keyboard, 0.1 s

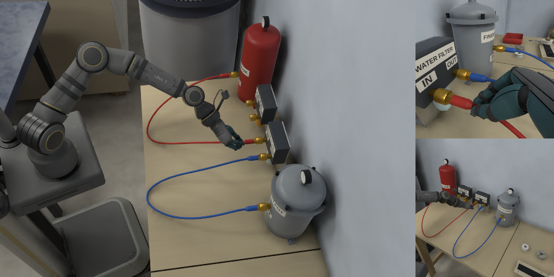R 133 1012 685, 69 71 11, 13 2 -99, 1, tips 14 31 106, 18 46 106, 7 44 106. Base. Camera 1130, 2 82 57, 100 -3 0

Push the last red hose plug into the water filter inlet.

> x1 thumb 0 -3 2 index 0 1 1
